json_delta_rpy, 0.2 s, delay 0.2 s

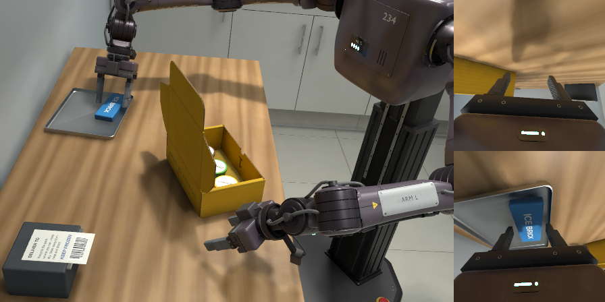R 624 -456 31, 32 35 -88, -73 69 1, 69. L 625 147 43, 31 -68 -67, 91 41 0, 80. Base. Camera 1077 735 784, -48 -65 -58, -84 54 10

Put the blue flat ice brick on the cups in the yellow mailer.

{"right": {"grip": 0.46}, "left": {"position": {"x": -0.5, "y": 0.0, "z": 0.4}}}
